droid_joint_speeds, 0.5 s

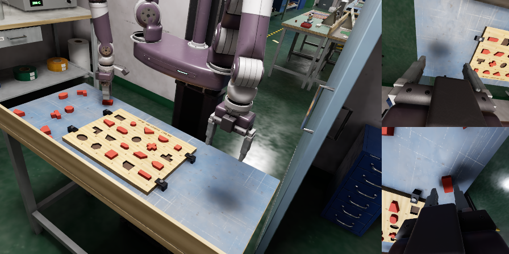R joints 45 3 90 94 -5 -7 15, 178 -303 53, 0 1 -100, -81 -58 -1, 41. L joints 32 26 13 110 0 29 -32, 372 380 236, 1 0 -100, 0 -100 0, 94. Torso joints 802. Base. Camera 953 564 682, -74 -38 -55, -54 83 15

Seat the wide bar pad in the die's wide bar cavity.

[0.02, 0.06, -0.06, 0.03, 0.08, -0.02, -0.11, 0.56, 0.00, -0.01, 0.01, 0.00, 0.00, 0.01, 0.00, 0.00, -0.003, 0.000, 0.000, 0.000]
